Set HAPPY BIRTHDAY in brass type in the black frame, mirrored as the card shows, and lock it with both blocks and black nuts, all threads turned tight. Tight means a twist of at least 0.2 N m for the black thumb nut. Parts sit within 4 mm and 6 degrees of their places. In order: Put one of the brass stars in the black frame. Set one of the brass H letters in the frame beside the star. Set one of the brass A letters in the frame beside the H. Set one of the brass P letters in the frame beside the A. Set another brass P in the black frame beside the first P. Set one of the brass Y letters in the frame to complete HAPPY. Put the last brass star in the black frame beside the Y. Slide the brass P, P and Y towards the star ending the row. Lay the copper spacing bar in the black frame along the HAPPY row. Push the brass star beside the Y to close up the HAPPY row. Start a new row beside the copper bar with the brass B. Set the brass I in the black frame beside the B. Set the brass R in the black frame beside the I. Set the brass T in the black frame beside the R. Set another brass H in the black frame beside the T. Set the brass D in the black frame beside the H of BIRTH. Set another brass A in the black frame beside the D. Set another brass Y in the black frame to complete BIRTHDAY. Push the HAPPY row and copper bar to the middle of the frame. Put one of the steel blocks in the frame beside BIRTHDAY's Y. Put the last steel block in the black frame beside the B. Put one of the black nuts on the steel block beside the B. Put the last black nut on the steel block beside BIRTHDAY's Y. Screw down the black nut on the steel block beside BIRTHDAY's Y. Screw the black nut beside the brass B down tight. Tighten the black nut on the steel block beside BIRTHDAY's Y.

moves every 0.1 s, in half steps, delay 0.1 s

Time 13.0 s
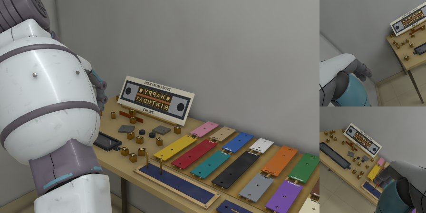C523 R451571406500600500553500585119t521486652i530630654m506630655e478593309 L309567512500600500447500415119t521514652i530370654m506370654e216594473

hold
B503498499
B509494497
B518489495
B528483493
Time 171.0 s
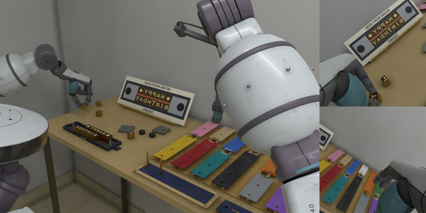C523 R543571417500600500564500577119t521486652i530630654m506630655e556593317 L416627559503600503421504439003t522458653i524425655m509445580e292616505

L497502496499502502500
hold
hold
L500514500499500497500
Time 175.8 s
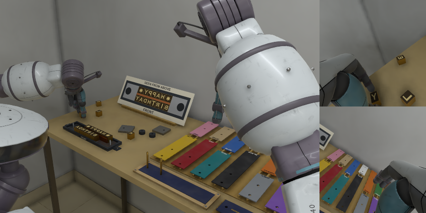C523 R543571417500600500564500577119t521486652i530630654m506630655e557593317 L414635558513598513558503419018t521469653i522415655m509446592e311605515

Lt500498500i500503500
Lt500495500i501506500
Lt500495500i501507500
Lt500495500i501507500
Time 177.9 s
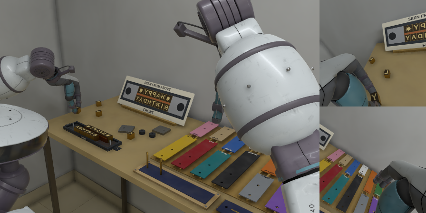C523 R543571417500600500564500577119t521486652i530630654m506630655e557593317 L415622536517599501485503401008t521463653i524424655m509445580e294613506

L503524451497556496500
L503520464496538498500
L502512481498522499500
hold
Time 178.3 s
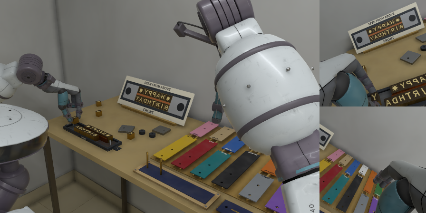C523 R543571417500600500564500577119t521486652i530630654m506630655e557593317 L416627525516598493445503416008t521463653i524424655m509445580e285617500

hold
hold
L499500502499498497500
L499504502502496496500
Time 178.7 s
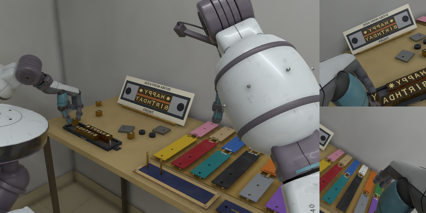C523 R543571417500600500564500577119t521486652i530630654m506630655e557593317 L416628524516598492442503418008t521463653i524424655m509445580e284618499

L497512501
L498520499
L500526500
L500526500
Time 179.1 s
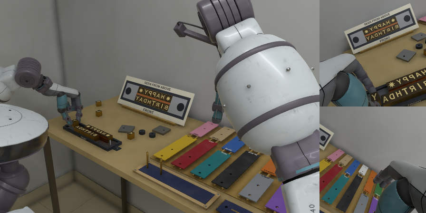C523 R543571417500600500564500577119t521486652i530630654m506630655e557593317 L416630524518598493443504418008t521463653i524424655m509445580e282619498

L499518497
L499510493
L502504490
L509500491
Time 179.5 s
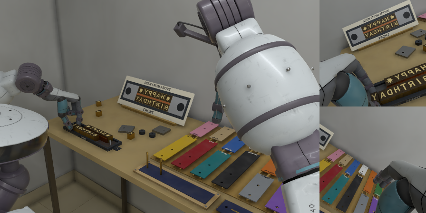C523 R543571417500600500564500577119t521486652i530630654m506630655e557593317 L416634524518598493444504418008t521463653i524424655m509445580e281620496

L514500489
L518500484
L515500487
L508502493
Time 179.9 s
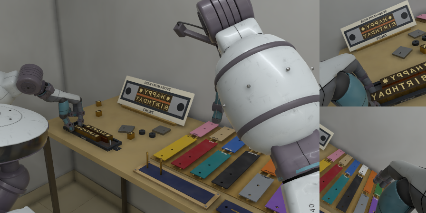C523 R543571417500600500564500577119t521486652i530630654m506630655e556593317 L419634521518598493444504418008t521463653i524424655m509445580e283619499

L504502495
hold
hold
hold
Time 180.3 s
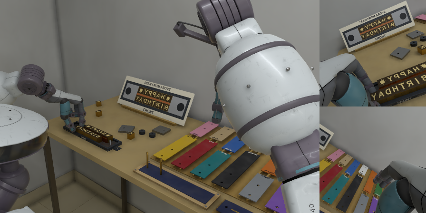C523 R543571417500600500564500577119t521486652i530630654m506630655e557593317 L419634521518598493444504418008t521463653i524424655m509445580e284619499

L500500500
hold
hold
hold
L500500500
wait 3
Lt502492498i501509497m500500499
L501502498502500501500t500498499i500503499m500500499
Lt500501500i500499500m500500501
L501500498501500503500m500500501
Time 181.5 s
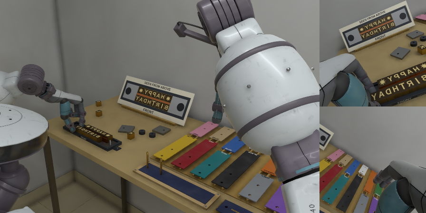C523 R543571417500600500564500577119t521486652i530630654m506630655e557593317 L419634521517598494444505418009t521463653i523423655m509445579e284619499

Lt500501500
L500496500t500501500i500499500
L500486500t501504500i500497500
L500474500t501506500i499492499m500501503
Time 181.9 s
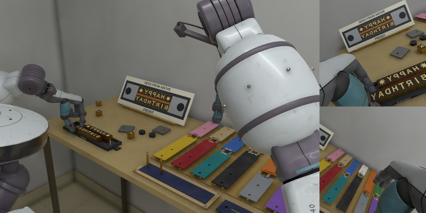C523 R543571417500600500564500577119t521486652i530630654m506630655e557593317 L419634520516598494443504418012t521465653i524421656m509445580e285619500

L500464500m500502505
L504460497t500502500i499496500m500501509
L520460485502502505500t500499500m500500508
L539462468505502509500i500501500m500499506
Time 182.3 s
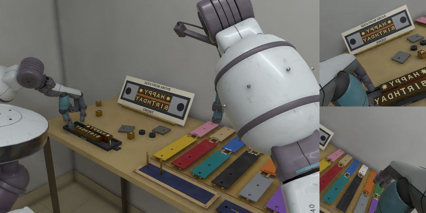C523 R543571417500600500564500577119t521486652i530630654m506630655e556593317 L420626520516599494443504418019t521470653i523414655m509446587e289616503

L563476450507504514500m500500503e590462557
L581490436509506519500m500500502e616452567
L588502430510506520500e631450565
L586510430511506518500
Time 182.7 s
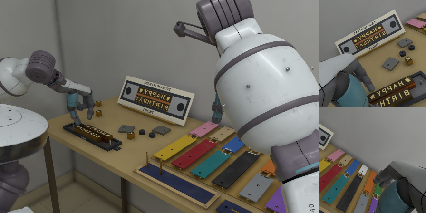C523 R543571417500600500564500577119t521486652i530630654m506630655e557593317 L431622510507600498441503420018t522469653i523415655m509446592e305610513

L576520436509506518500
L568528444507506514500
L553528456506504511500e589478522
L537520469505504509500e566480511
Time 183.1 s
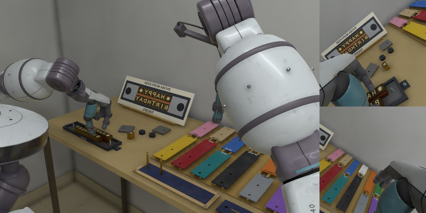C523 R543571417500600500564500577119t521486652i530630654m506630655e556593317 L449627495494600506437501422018t522469653i523415655m509446592e337601523

L519508482
hold
hold
hold
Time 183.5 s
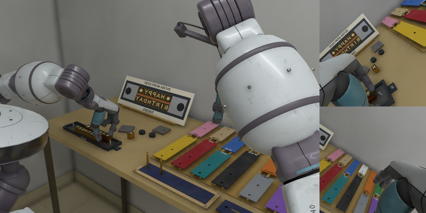C523 R543571417500600500564500577119t521486652i530630654m506630655e557593317 L452628492491599508436500423018t522469653i523415655m509446592e342600524

L498516499
L496532498
L498534499
L498524499
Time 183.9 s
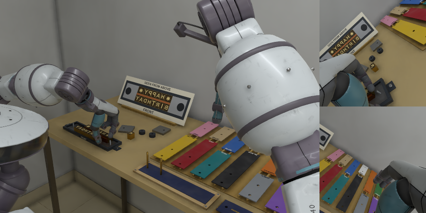C523 R543571417500600500564500577119t521486652i530630654m506630655e557593317 L452633491491599508436500423018t522469653i523415655m509446592e341602524

L496516503
L493508506
L487502509i500502500
L482500511i500502500
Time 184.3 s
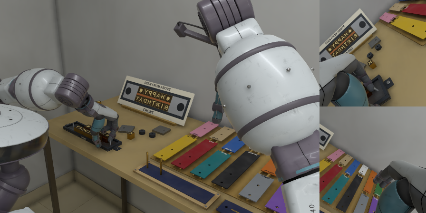C523 R543571417500600500564500577119t521486652i530630654m506630655e557593317 L451635492491599508436500423018t522469653i523414655m509446592e340604524

L480500515
L482500516e469502495
L485500513e475498493
L489498508
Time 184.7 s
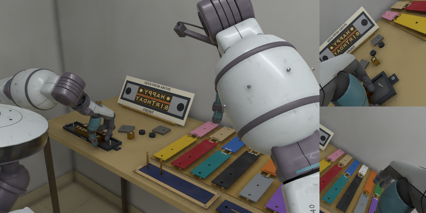C523 R543571417500600500564500577119t521486652i530630654m506630655e556593317 L447635495491599508436500424017t522469653i523416655m509446592e333605523

L494500504i499501499
hold
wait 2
L500498500
L503494499
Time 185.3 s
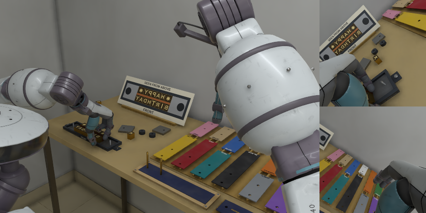C523 R543571417500600500564500577119t521486652i530630654m506630655e557593317 L446635496491599508436500423018t522469653i523416654m509446592e332605523

L503482499
L501470498i499500500
L500462500i500499500
L500462500
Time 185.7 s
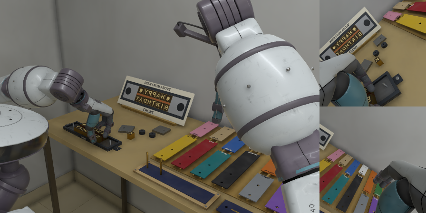C523 R543571417500600500564500577119t521486652i530630654m506630655e556593317 L446632496491599508436500423017t522469653i523416654m509446592e333603523

L500476500
hold
L500500500
L500500500
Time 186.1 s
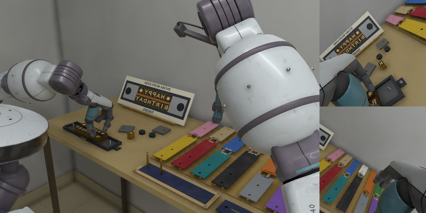C523 R543571417500600500564500577119t521486652i530630654m506630655e557593317 L446626496491599508436500423018t522469653i523415654m509446592e334601522

Li500499501
Lt499505501i499493502
Lt500518502i499482502
Lt500533501i499466500
Lt501535499i500465497
Lt500525497i500477496m500500501
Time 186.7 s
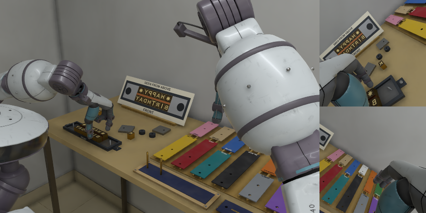C523 R543571417500600500564500577119t521486652i530630654m506630655e557593317 L446626496491599508436500423058t521494655i521386657m509446592e334601522

Lt500514497
hold
hold
hold
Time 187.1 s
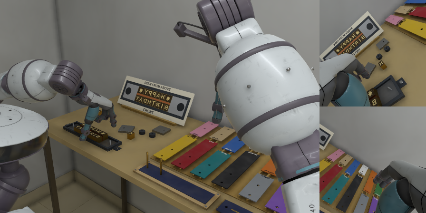C523 R543571417500600500564500577119t521486652i530630654m506630655e557593317 L446626496491599508436500423085t521514652i522371653m509446593e334601522

L510494522493490490500t500497501i500509502
L520486547487480481500t500493502i500512502
L528480568482470472500t500490501i500513501e479516497
L534480582481462465500t500489501i500511500e477518498
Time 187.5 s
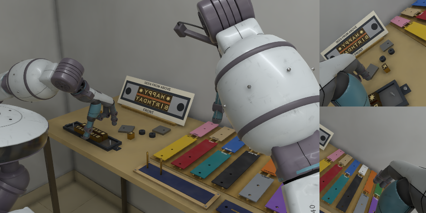C523 R543571416500600500564500577119t521486652i530630654m506630655e557593317 L449625500497600503441500419078t522511653i522379655m509446593e333603522

L538492588481458460500t500490500i500510500e477528498
L538508588483458457500t500490500i500510498e477536498
L535526580488460459500t499490500i500510492e478540499
L530538567493466464500t500491499i501509489e481538498
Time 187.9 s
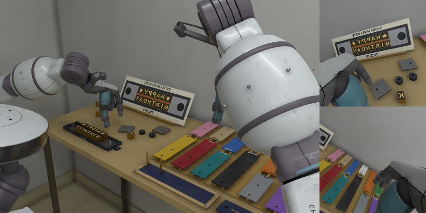C523 R543571417500600500564500577119t521486652i530630654m506630655e557593317 L460624520530595490471499404053t522495654i522396653m509446593e327611522

L519544540498480477500t500491495i501504492
L507544514501492489500t501491488i501503493
L502528501t502492489i500500499
L500510500t501496500i501504496m500500498
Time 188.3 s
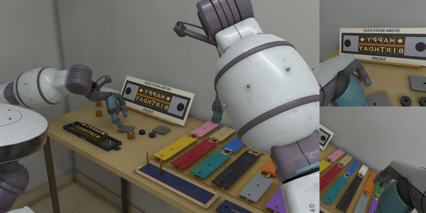C523 R543571417500600500564500577119t521486652i530630654m506630655e556593317 L464632527543590492484499401036t522482645i523404642m509446593e325616522

Lt499502502i500501498m499500500
Lt500499494
L503502499t500498497i500500501m500499500
L519514498t500494498i500505500m501500497
